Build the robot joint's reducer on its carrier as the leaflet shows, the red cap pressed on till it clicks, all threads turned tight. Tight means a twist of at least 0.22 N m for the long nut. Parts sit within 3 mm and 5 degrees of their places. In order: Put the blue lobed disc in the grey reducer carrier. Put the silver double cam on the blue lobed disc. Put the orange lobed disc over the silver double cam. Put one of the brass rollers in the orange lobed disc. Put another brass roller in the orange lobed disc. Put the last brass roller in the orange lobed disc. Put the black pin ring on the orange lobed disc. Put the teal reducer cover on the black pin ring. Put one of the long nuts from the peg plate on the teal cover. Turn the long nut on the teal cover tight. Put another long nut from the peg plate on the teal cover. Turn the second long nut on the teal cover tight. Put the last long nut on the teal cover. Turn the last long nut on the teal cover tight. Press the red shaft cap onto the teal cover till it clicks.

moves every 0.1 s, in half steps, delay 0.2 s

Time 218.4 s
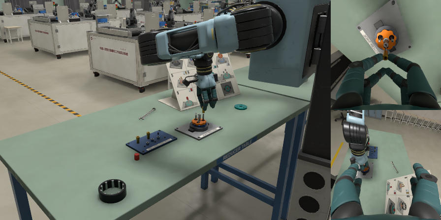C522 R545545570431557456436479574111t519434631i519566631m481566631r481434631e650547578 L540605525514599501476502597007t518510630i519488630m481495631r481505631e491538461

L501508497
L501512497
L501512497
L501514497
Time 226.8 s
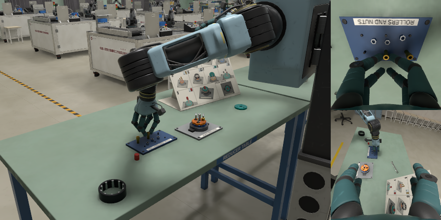C522 R545545570431557456436479574111t519434631i519566631m481566631r481434631e650548578 L478621502490599510428500431010t518513631i519487632m481492631r481508631e484544424

Lt500484492i500525487m500522486r500478486
L501486497t500484492i500525486m500522486r500478486
L502460499
L510428502503500503500t500485494
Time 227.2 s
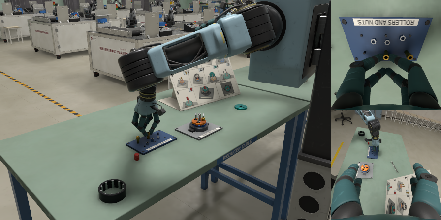C522 R545545570431557456436479574111t519434631i519566631m481566631r481434631e650548578 L478622502490599510428500431007t518512630i519489631m481495630r481506630e484544424

L526400510509500507500
L554396524515500509500e491466493
L586410541519500509500e493476518
L612438558518502505500
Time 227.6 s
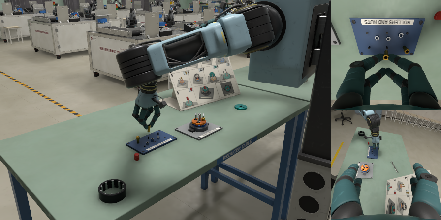C522 R545545570431557456436479574111t519434631i519566631m481566631r481434631e650548578 L480612503489599512428500431007t518511630i519489631m481495630r481505630e483540422

L630468568513502501500
L637488573502502495500
L640498576490500491500
L634504572481500491500
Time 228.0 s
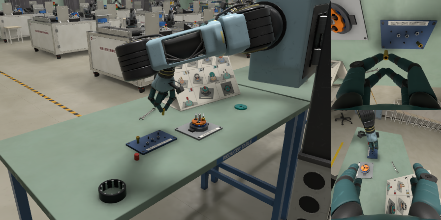C522 R545545570431558456436479574111t519434631i519566631m481566631r481434631e650548578 L496600512484596521427503431007t518511630i519489631m481495630r481505630e482538427

L622512565481500495500
L595520548486500497500
L563528529
L532526512
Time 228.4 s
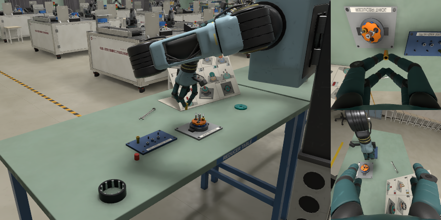C522 R545545570431558456436479574111t519434631i519566631m481566631r481434631e650547578 L518601525488598513427501431007t518511630i519489631m481495630r481505630e487543450

L512518503500500500500
hold
hold
hold
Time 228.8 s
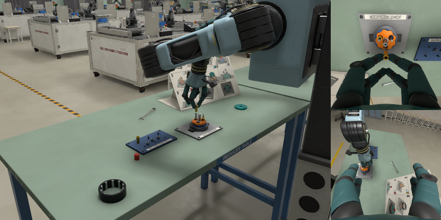C522 R545545570431558456436479574111t519434631i519566631m481566631r481434631e650547578 L526605529489599510428499431007t518511630i519489631m481495630r481505630e492545458

hold
hold
hold
hold
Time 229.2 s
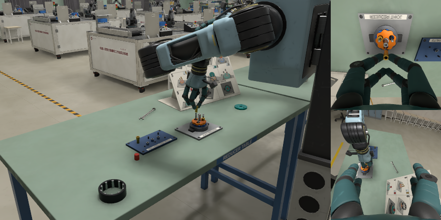C522 R545545570431557456436479574111t519434631i519566631m481566631r481434631e650548578 L526605529489599510428498431007t518511630i519489631m481495630r481505630e492546458

hold
L500500496502500499500
L498500496504500498500
L498502496
L497504499
L499506498
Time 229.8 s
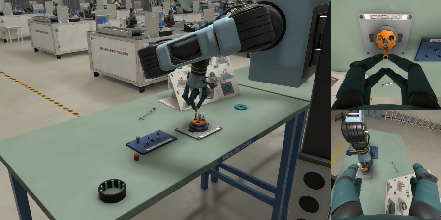C522 R545545570431557456436479574111t519434631i519566631m481566631r481434631e650548578 L526605529489599511428500431007t518511630i519489631m481495630r481505630e492546458

L499510498
L501512497
L501512497
L501512497
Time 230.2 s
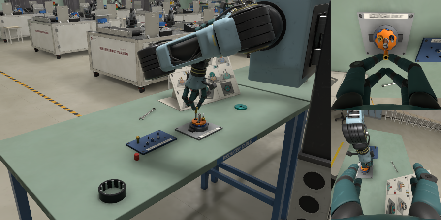C522 R545545570431557456436479574111t519434631i519566631m481566631r481434631e650548578 L525607529489599511428500431007t518511630i519489631m481495630r481505630e492546457

L499514498e501500502
L499514498
L499514498
L500514496
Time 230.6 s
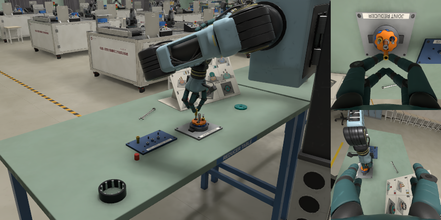C522 R545545570431557456436479574111t519434631i519566631m481566631r481434631e650548578 L525609529489599511428500431007t518511630i519489631m481495630r481505630e492547457

L500514496
L500514496
L501514497
L501514497
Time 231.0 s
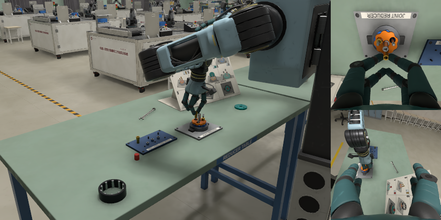C522 R545545570431557456436479574111t519434631i519566631m481566631r481434631e650548578 L525612529489599511428500431007t518511630i519489631m481495630r481505630e493547457

L501514497
L500514496
L500514496
L500512496
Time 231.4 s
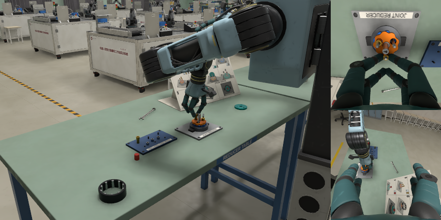C522 R545545570431557456436479574111t519434631i519566631m481566631r481434631e650548578 L525614529489599511428500431007t518511630i519489631m481495630r481505630e493549457

L499510498
L499506498
L500504496
L500502496
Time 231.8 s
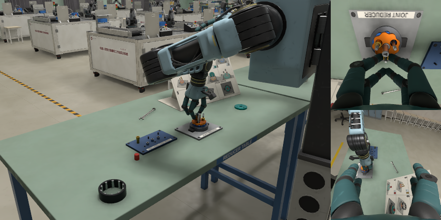C522 R545545570431557456436479574111t519434631i519566631m481566631r481434631e650548578 L525616529489599511428500431007t518511630i519489631m481495630r481505630e494549457

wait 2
Lt500493497i500514494m500511494r500489494
Lt500499500i500499500m500501500r500501500
Lt500502500i500498500m500498500r500502500
Lt500504500i500496500m500496500r500504500
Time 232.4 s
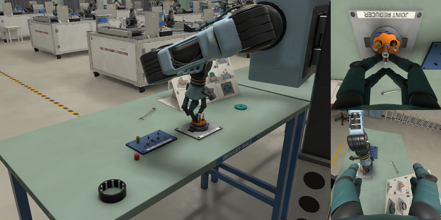C522 R545545570431557456436479574111t519434631i519566631m481566631r481434631e650548578 L525617529489599511428500431007t518512630i519488631m481495630r481506630e494550457

Lt500504500i500496500m500496500
Li500497500
Lt500499500i500497500m500498500
Lt500499500r500501500
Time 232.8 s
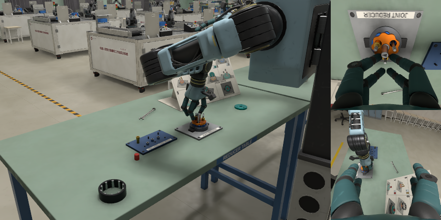C522 R545545570431557456436479574111t519434631i519566631m481566631r481434631e650548578 L525617529489599511428500431014t518515630i519485631m481491630r481509630e494550457

hold
hold
L502472499t500503500i500495500m500493500r500507500
L498446496502494499500t500504501i500495501m500492501r500507501
L481428482505476496500i500498501r500506501
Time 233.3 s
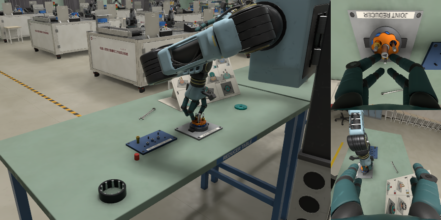C522 R545545570431557456436479574111t519434631i519566631m481566631r481434631e650548578 L525617529489599511428500431016t518515630i519483630m481489630r481511630e494550457

L461430465509454492500i500501500r500504500
L443448450515436489500i500502500m500498500r500502500
L436468443519426488500e467496410
L436486443521422489500
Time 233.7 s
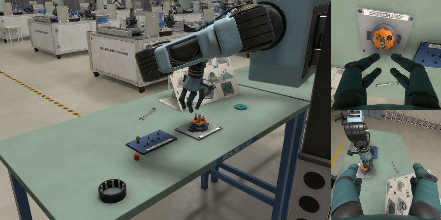C522 R545545570431557456436479574111t519434631i519566631m481566631r481434631e650548578 L522606526490599513439505421023t518519631i519480631m481482631r481518631e490547453

L441494445523420488500
L445498448524420490500
L445500450521420489500
L446500451519420488500
